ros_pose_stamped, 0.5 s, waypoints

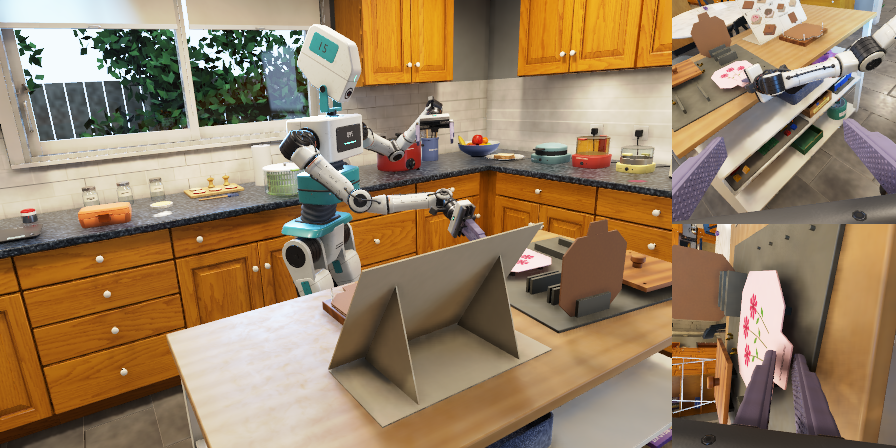R 723 -191 33, 71 -57 -42, -33 27 -91, 18. L 405 280 313, 27 -82 -50, -95 -30 -3, 128. Base. Camera 1019 -1626 535, -49 83 -28, 87 49 -6
right_pose: {position: {x: 0.7229, y: -0.1909, z: 0.0333}, orientation: {x: -0.363, y: 0.762, z: -0.484, w: 0.233}}
right_gripper: {position: 0.0184}
left_pose: {position: {x: 0.4045, y: 0.2801, z: 0.3132}, orientation: {x: 0.695, y: -0.518, z: 0.410, w: 0.284}}
left_gripper: {position: 0.1280}
base: {forward: 0.0000, left: 0.0000, turn_left: 0.000}

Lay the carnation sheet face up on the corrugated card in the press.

right_pose: {position: {x: 0.7230, y: -0.1913, z: 0.0331}, orientation: {x: -0.363, y: 0.762, z: -0.483, w: 0.233}}
right_gripper: {position: 0.0012}
base: {forward: 0.0001, left: 0.0000, turn_left: 0.000}
